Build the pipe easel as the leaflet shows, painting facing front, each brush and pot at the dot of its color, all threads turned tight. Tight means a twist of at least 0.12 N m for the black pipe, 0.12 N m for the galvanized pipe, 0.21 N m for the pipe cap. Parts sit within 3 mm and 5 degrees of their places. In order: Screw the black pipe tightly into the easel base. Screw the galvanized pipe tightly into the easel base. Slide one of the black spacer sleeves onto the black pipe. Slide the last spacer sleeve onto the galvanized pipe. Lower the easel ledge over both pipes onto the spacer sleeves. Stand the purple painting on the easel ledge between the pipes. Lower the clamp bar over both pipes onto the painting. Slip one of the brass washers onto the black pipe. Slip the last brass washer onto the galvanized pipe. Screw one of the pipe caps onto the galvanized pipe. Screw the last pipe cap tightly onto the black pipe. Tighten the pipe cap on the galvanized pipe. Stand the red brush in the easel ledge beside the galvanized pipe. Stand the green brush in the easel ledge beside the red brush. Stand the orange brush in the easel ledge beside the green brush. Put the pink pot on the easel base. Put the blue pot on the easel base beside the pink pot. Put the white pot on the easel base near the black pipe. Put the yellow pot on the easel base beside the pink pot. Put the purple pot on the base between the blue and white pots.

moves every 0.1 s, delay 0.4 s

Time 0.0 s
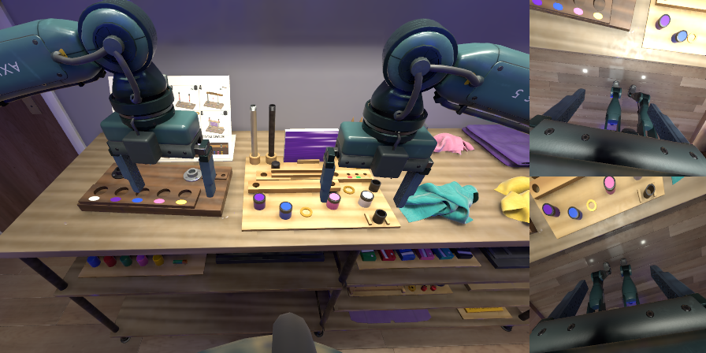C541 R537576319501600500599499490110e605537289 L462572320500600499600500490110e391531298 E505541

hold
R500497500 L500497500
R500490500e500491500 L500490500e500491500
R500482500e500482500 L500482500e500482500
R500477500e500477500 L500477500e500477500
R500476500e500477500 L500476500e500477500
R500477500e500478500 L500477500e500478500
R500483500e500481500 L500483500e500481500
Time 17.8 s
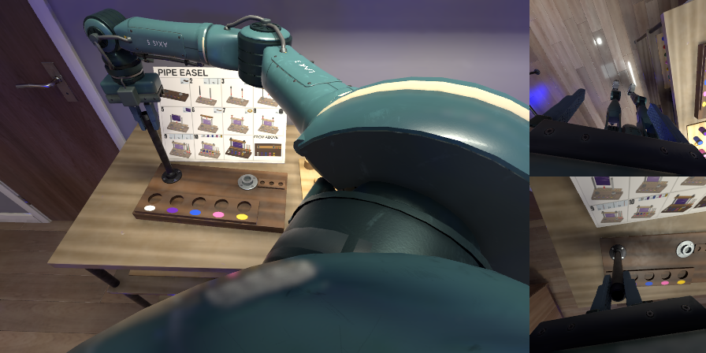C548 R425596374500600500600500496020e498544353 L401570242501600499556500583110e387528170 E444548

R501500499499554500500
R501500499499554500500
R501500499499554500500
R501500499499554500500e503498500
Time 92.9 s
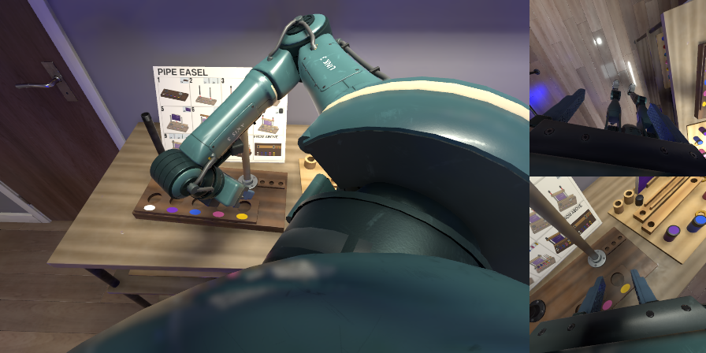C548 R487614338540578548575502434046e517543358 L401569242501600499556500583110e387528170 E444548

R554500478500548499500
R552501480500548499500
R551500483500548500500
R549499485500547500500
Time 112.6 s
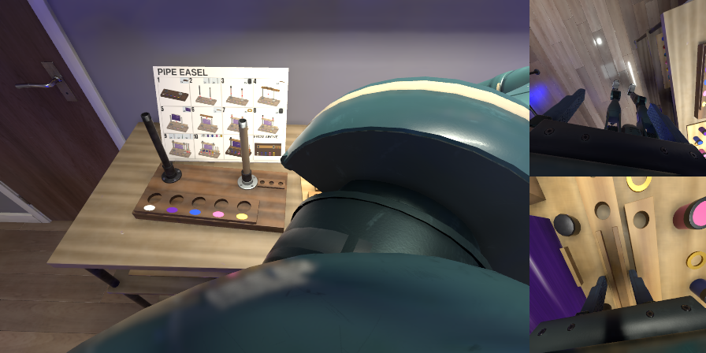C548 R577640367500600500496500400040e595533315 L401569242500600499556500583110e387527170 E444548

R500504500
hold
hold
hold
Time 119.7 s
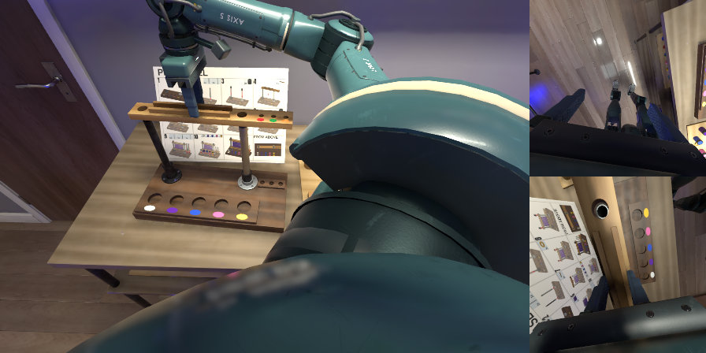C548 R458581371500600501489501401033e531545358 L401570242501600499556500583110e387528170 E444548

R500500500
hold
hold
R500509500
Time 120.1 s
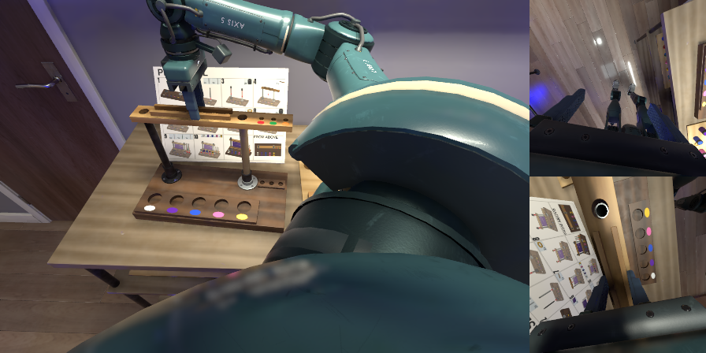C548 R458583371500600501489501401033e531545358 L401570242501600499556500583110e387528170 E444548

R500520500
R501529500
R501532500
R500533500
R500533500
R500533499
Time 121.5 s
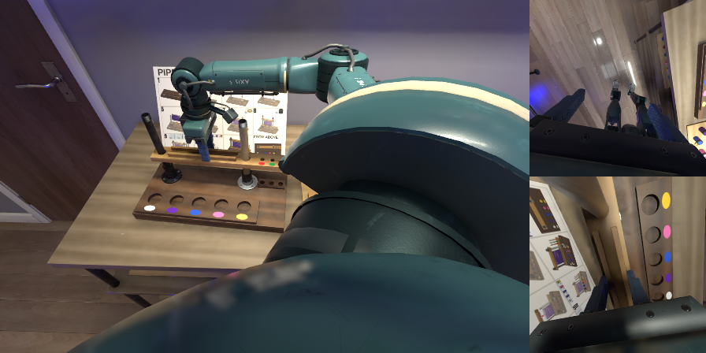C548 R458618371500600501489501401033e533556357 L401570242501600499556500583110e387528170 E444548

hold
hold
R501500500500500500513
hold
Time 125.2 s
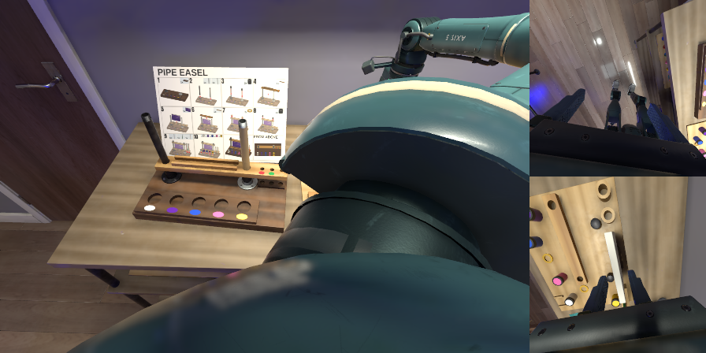C548 R582604392500600500501500600036e592529319 L401569242501600499556500583110e387528170 E444548

hold
hold
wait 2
R500508499
R500517498499500500500
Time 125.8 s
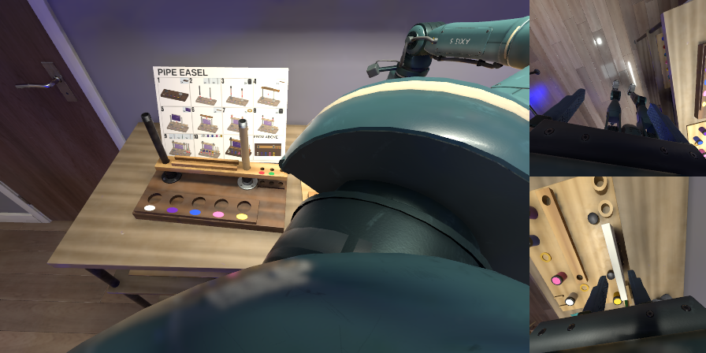C548 R585605391500600500503500600036e593529318 L401569242501600499556500583110e387528170 E444548

R499526499
R499532499
R499530499
R501524500e498510505
R501517500
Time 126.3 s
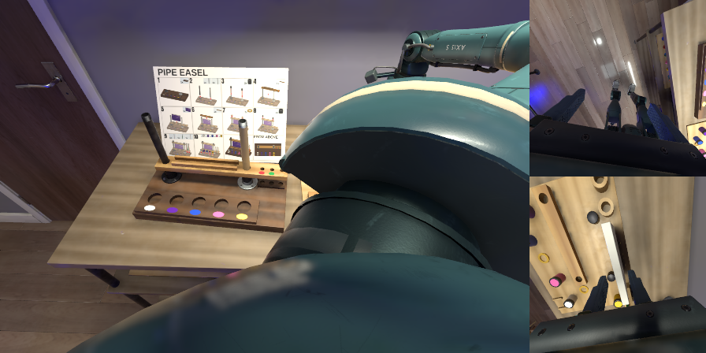C548 R585610391500600499503501600036e592530319 L401569242501600499556500583110e387528170 E444548

R500510500
R499505500
hold
hold
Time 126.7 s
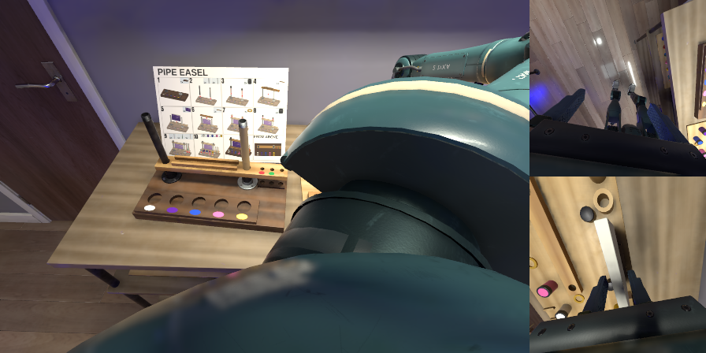C548 R585622390501600499502501600036e591534322 L401569242501600499556500583110e387528170 E444548

hold
R500500500500500500464
hold
hold
hold
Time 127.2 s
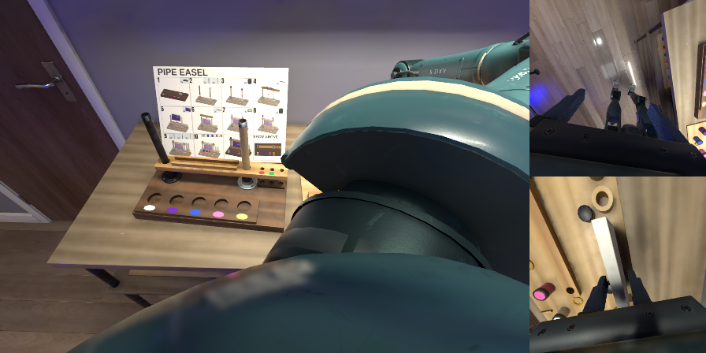C548 R584624390501600499502501600036e590535323 L401569242501600499556500583110e387528170 E444548

hold
hold
hold
hold
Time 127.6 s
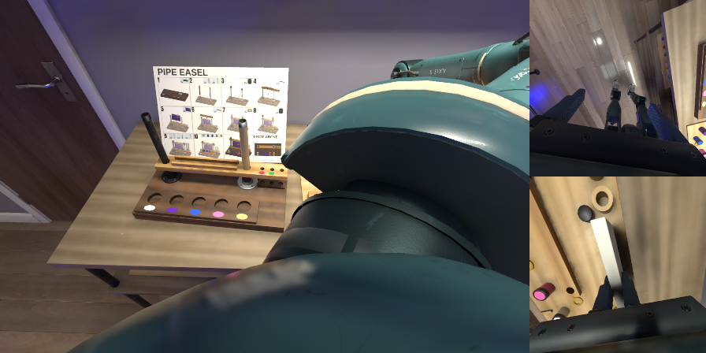C548 R584624390501600499502501600016e590535323 L401569242501600499556500583110e387528170 E444548

R499489500
R495478498
R482474492
R469474487
R466478487e504492491
R471483488
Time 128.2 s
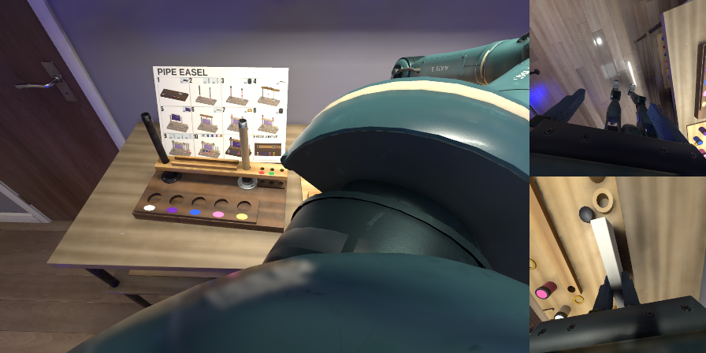C548 R584621390501600499503501600015e591534323 L401569242500600499556500583110e387528170 E444548

R480489492
R487493495
R493496498
hold
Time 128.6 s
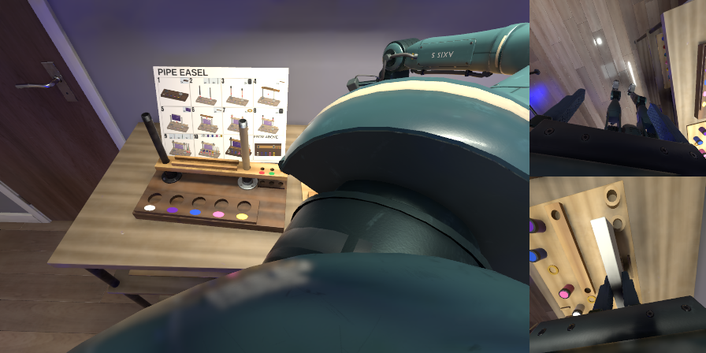C548 R572611385501600500503500600015e593529318 L401569242501600499556500583110e387528170 E444548

R500500500
hold
hold
B505504500
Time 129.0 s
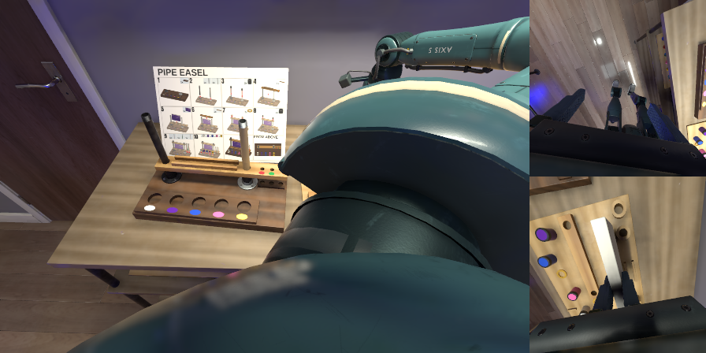C548 R567608383500600499503501600015e593528317 L401569242501600499556500583110e387528170 E444548

B515510500
B526517500
B536523500
B543528500
B548531500
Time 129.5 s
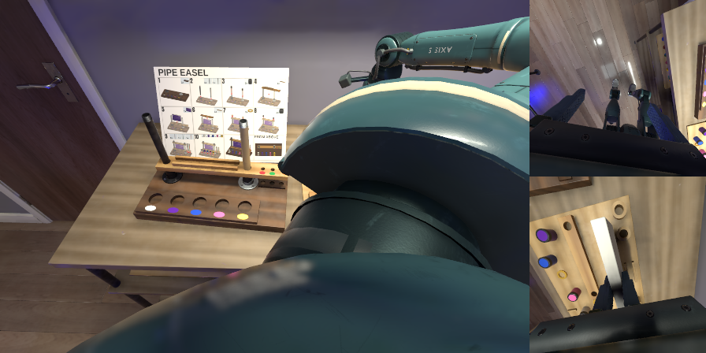C548 R566609383500600499503501600015e593528317 L401569242500600499556501583110e387528170 E444548

B550533501
B550533501
B548532500
B543528500
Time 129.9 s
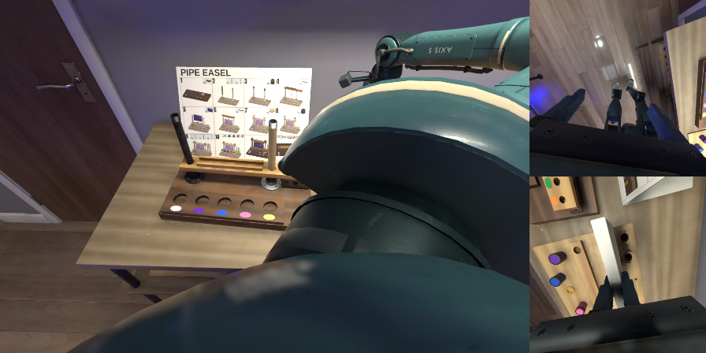C548 R567608383500600499503501600015e596528317 L401569242500600499556500583110e390528170 E444548

B537524500
B529519500
B519512500
B508505500
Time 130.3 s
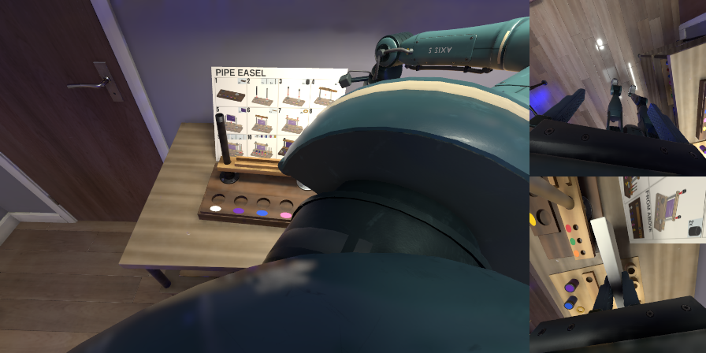C548 R567608383501600499503501600015e596528317 L402570242501600499556500583110e390528170 E444548

hold
hold
hold
hold
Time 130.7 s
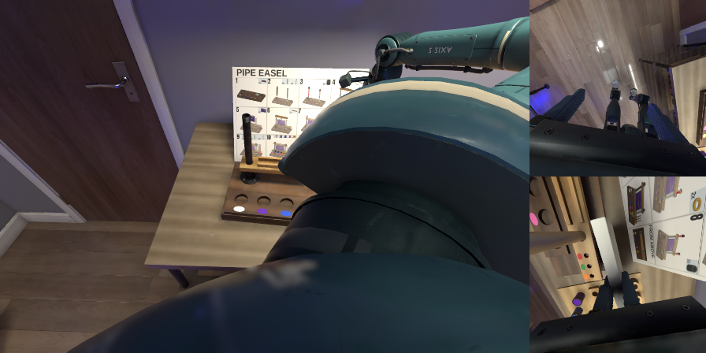C548 R567608383501600499503501600015e594528317 L402570242501600499556500583110e388528170 E444548

hold
hold
R500489500
R500475500
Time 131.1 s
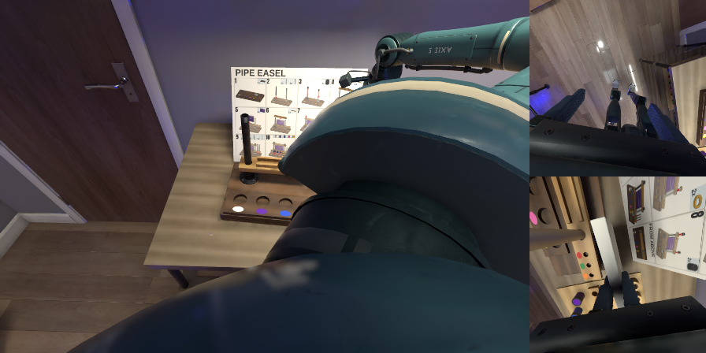C548 R567608383500600499503501600015e593528317 L401569242501600499556500583110e387528170 E444548

R500459500501501500500
R500448500502501500500e503491489
R500441501502501500500e502492491
R497442506502501500500e498492500
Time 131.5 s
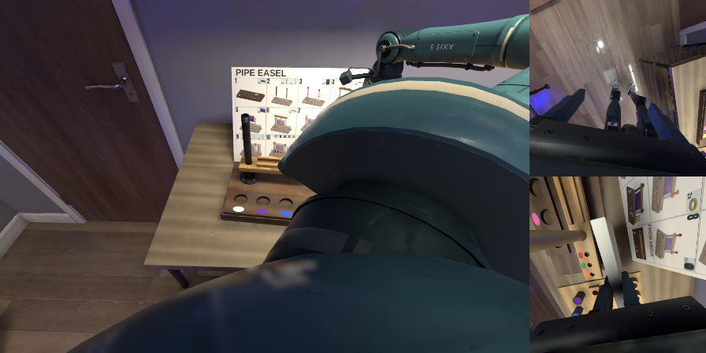C548 R567605383500600499503501600015e593527317 L401569242500600499556500583110e387528170 E444548

R490455521502501500500e490495518
R481471537502501500500e482502534
R469487543502501499500e475508544
R459497538502501499500e474514541
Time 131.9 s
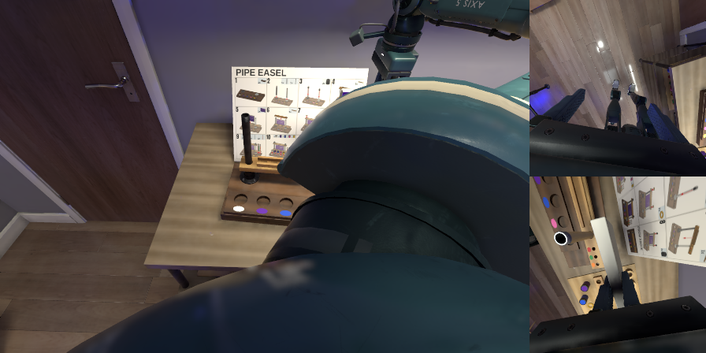C548 R567581384500600502505498600015e594523312 L401569242500600499556500583110e387528170 E444548

R450500516503501500500
R446500492504502500500
R449499472
R456500460502501500500
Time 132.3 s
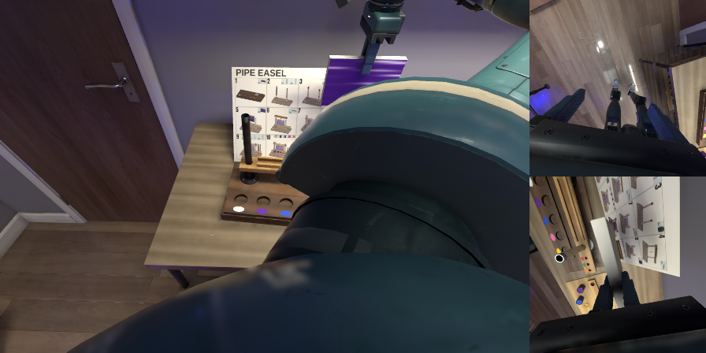C548 R556571399501600504506496600015e587523325 L401569242500600499556500583110e387528170 E444548

R461500454502501501500
R464501451502501501500e506499493
R468508450502501500500e504501496
R473518454501501500500
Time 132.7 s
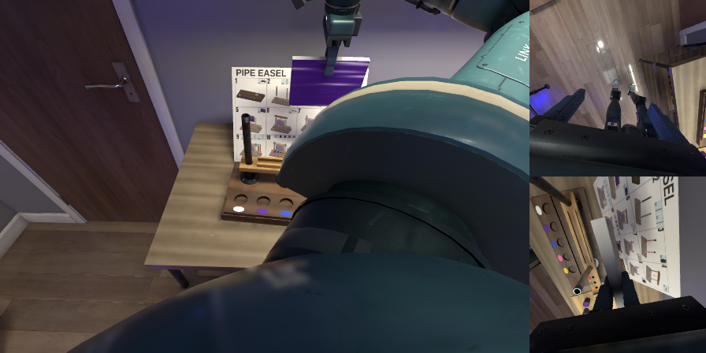C548 R534570394502600509508491599015e582526332 L401570242501600499556500583110e387528170 E444548

R482534469501501500500
R492546485501501500500
R497545495
R499536499
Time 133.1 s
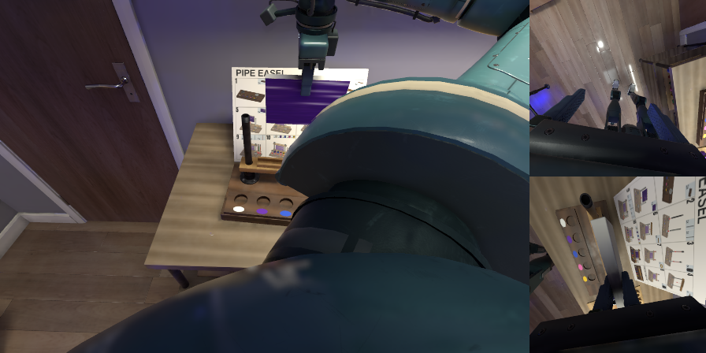C548 R519573373502599514510486599015e584525330 L401570242501600499556500583110e387528170 E444548

R500525499
R501515499
R501507500
hold
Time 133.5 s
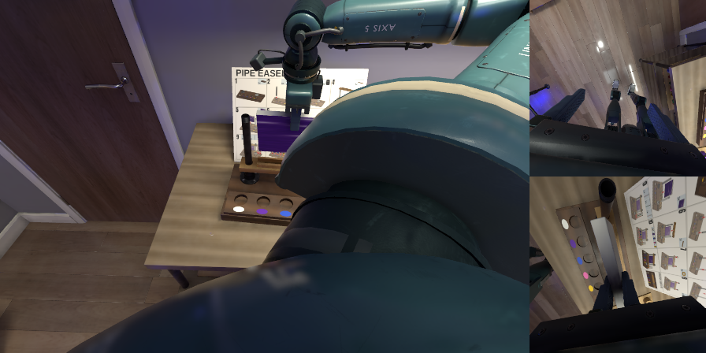C548 R515591367502599515511485598015e583525330 L401570242501600499556500583110e387528170 E444548

R500500500501501500500
hold
R500499500500500500500
R500499500
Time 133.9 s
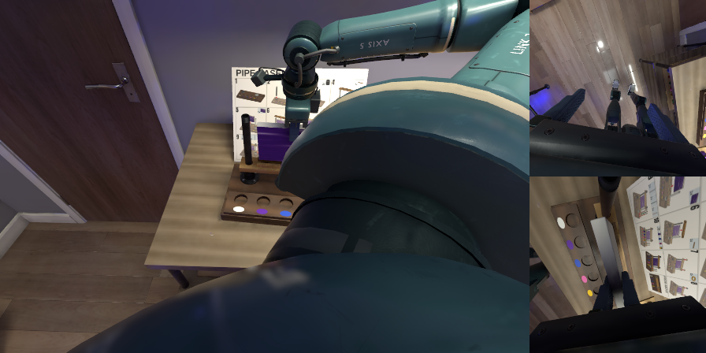C548 R515597367502599515511485598015e583525331 L401570242501600499556500583110e387528170 E444548

hold
hold
R500501500
R500503501
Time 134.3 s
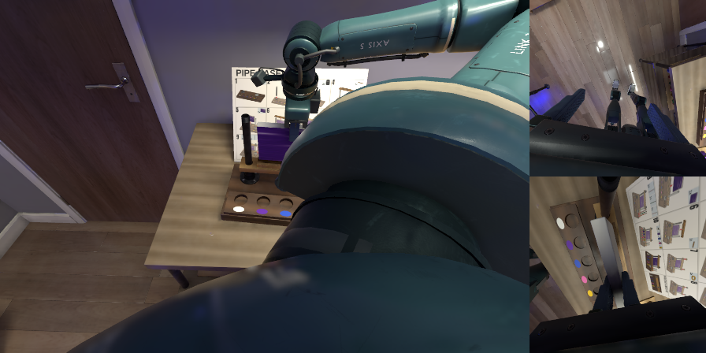C548 R515597367502599515512485598015e583525331 L401570242501600499556500583110e387528170 E444548

R500505502
R500505502
R499504501
R499504500
R500504499
R500502498
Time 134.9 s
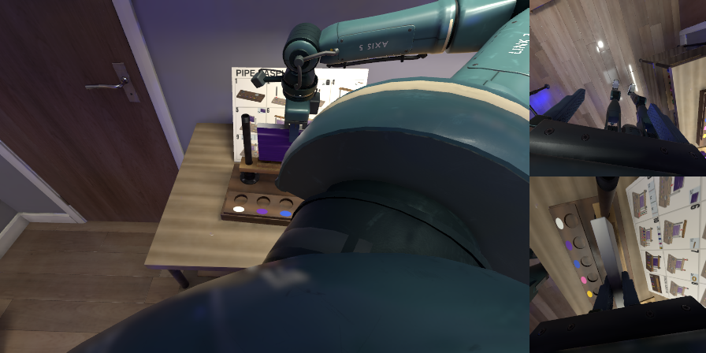C548 R515598367502599515512485598015e582525331 L401570242501600499556500583110e387528170 E444548

R500501498
R500501498500500501500
R500501499498500501500
R500501501496500501500
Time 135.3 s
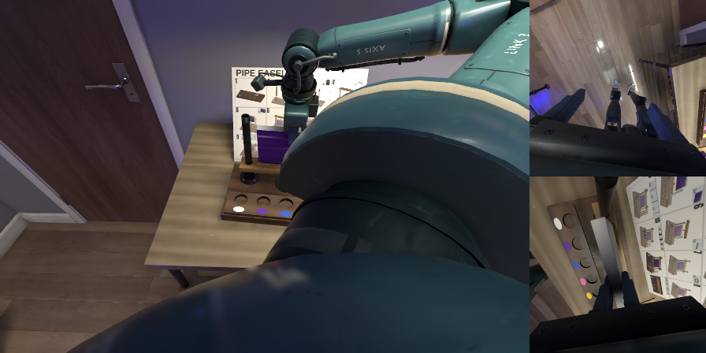C548 R515600367502599515512485598015e582525332 L401570242501600499556500583110e387528170 E444548

R500501503496500500500
R500502503496500500500
R500502503496500501500
R500502504496500501500
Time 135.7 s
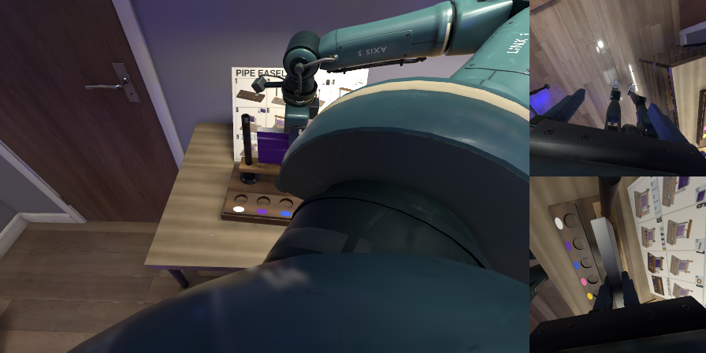C548 R515601367501599514512485598015e582525332 L401570242501600499556500583110e387528170 E444548

R500502504496500500500
R501502504496500500500
R501502504496500500500
R501502503497500500500
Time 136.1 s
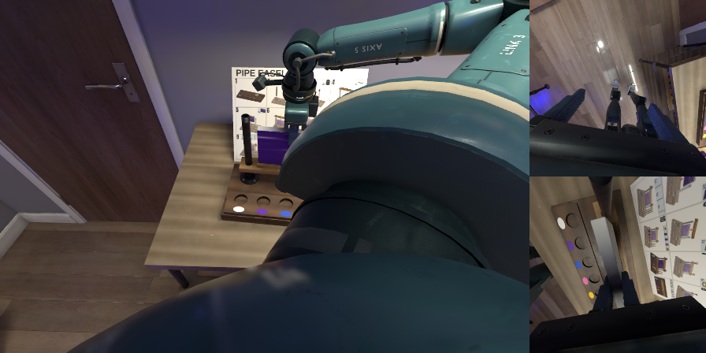C548 R515601368500600508512492599015e581526333 L401570242501600499556500583110e387528170 E444548

R500501502498500500500
hold
hold
hold
